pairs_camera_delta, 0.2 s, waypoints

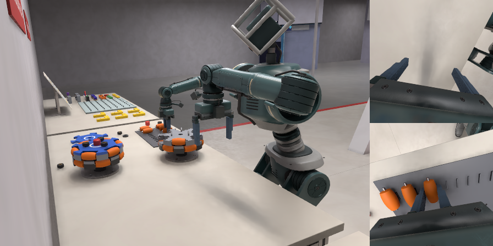R -97 37 1684, 4 97 25, 42 21 -88, 28. L 94 50 997, 4 96 26, 90 -15 42, 110. Base. Camera 480, -4 -97 -26

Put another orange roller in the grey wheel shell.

R: position x=+0 y=-10 z=-5 grip=-28 | L: position x=+0 y=+0 z=+0 | base forward=+0 left=+0 turn_left=+0.0
